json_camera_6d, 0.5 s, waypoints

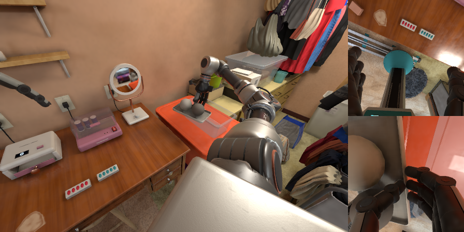R 136 -61 793, -21 90 38, 61 -18 77, 0, tips 0 -9 145, 23 7 146, 0 7 146, -23 7 146. L -381 0 300, 0 80 61, 54 -51 67, 126, tips 0 76 145, 23 -74 147, 0 -74 147, -23 -74 147. Base. Camera 595, 0 -80 -61
{"right": {"position": [0.136, -0.061, 0.793], "rotation": [-0.767, -0.391, 0.509, 0.606, -0.181, 0.775], "gripper": 0.000, "thumb": [0.000, -0.009, 0.145], "index": [0.023, 0.007, 0.146], "middle": [0.000, 0.007, 0.146], "ring": [-0.023, 0.007, 0.146]}, "left": {"position": [-0.381, 0.000, 0.300], "rotation": [-0.839, -0.329, 0.433, 0.544, -0.509, 0.667], "gripper": 0.126, "thumb": [0.000, 0.076, 0.145], "index": [0.023, -0.074, 0.147], "middle": [0.000, -0.074, 0.147], "ring": [-0.023, -0.074, 0.147]}, "base": [0.000, 0.000, 0.000]}

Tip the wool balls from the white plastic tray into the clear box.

{"right": {"position": [0.239, -0.094, 0.853], "rotation": [-0.643, -0.460, 0.612, 0.729, -0.122, 0.674], "gripper": 0.000, "thumb": [0.000, 0.015, 0.131], "index": [0.023, -0.005, 0.141], "middle": [0.000, -0.005, 0.141], "ring": [-0.023, -0.003, 0.141]}, "left": {"position": [-0.381, 0.001, 0.300], "rotation": [-0.839, -0.329, 0.433, 0.544, -0.508, 0.668], "gripper": 0.126, "thumb": [0.000, 0.076, 0.145], "index": [0.023, -0.074, 0.147], "middle": [0.000, -0.074, 0.147], "ring": [-0.023, -0.074, 0.147]}, "base": [0.000, 0.000, 0.000]}
